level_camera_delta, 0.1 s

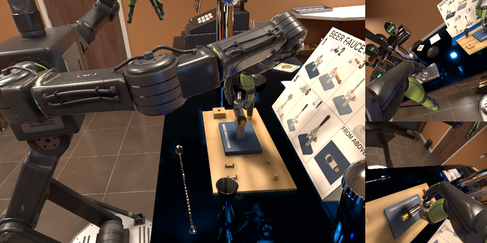R 129 329 614, 0 100 1, -57 0 82, 31, tips 15 24 124, 23 70 125, 6 70 125, -10 40 66, -21 39 59. L -152 156 999, 0 100 0, -99 0 -14, 96, tips 15 12 123, 21 -106 124, 4 -106 125, -13 -107 122, -28 -104 102. Base. Camera 1406, -4 53 85, 100 8 0

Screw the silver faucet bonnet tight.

R499500501499457501499t500500500m500499500r500500500l500500500 L500500501500500500500m500500500 B500500500
